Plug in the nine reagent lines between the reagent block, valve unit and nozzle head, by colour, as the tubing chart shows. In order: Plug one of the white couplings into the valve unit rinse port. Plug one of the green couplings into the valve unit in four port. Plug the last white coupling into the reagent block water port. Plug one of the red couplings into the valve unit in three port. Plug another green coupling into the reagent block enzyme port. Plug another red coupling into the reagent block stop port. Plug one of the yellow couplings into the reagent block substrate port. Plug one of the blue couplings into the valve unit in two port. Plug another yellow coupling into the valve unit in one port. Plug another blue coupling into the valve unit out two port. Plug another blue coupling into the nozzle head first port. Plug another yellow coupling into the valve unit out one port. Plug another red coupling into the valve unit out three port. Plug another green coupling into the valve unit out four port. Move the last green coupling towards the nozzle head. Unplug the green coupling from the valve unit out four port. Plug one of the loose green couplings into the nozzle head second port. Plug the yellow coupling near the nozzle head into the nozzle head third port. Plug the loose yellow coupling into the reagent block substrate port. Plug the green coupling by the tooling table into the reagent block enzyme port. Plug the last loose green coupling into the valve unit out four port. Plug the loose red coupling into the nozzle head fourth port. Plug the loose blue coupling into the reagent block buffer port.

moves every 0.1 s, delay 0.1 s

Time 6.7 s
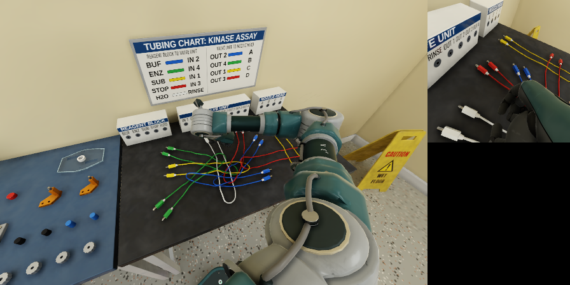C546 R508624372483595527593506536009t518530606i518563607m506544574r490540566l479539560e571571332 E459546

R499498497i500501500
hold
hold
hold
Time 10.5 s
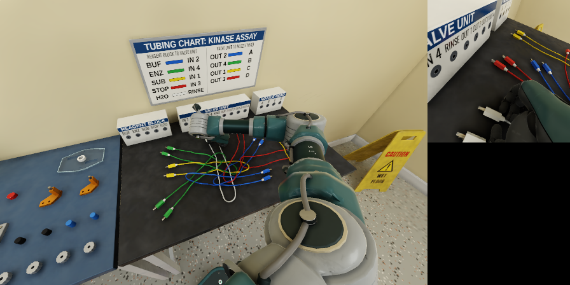C546 R505636383484595527594506534010t517529607i518564607m506543574r490540566l478539560e565576335 E459546

R498500501t501500499
R498501502
R498502502
hold
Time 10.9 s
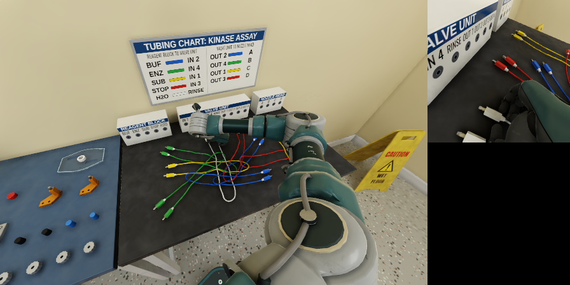C546 R505635384484595527594506534010t518529606i518564608m506543574r490540566l478539560e564576335 E459546

hold
hold
Rt500503501i500497501
R499503499t500504501i500496501
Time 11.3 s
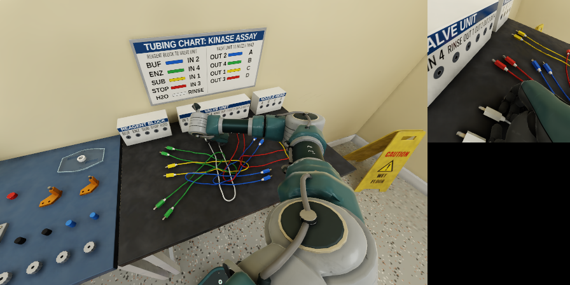C546 R505635384484595527594506534009t518530606i518564608m506543574r490540566l478539560e564576335 E459546

Ri501495500
Rt500503500i500495500
Rt500503500i500496501
Rt500500499i500499500
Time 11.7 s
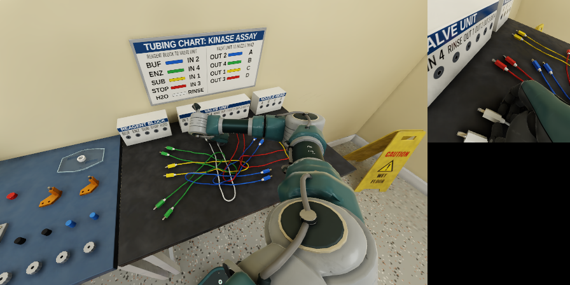C546 R505636384484595527594506534003t517533607i518559607m506543574r490540566l478539560e564576335 E459546

Rt502509495i502492496m500500498r500500498l501500498
Rt502517490i503485491m500500497r500500497l501500497
Rt503521488i504482489m500500497
Rm500500497r500500497l501500497
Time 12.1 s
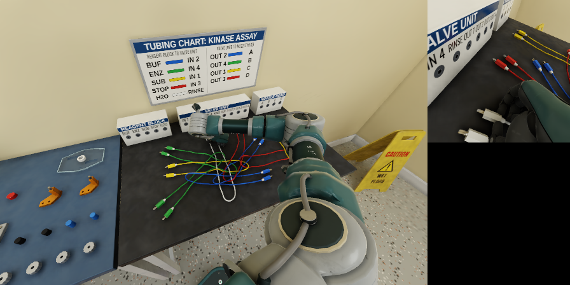C546 R504636384484595527594506534001t517535605i519557606m506543571r490540563l479539557e564576335 E459546

Rm500500497r500500497
Ri504482489m500500497r500500497l500500498
R500502499t503520488m500500497r500500497l500500498
hold
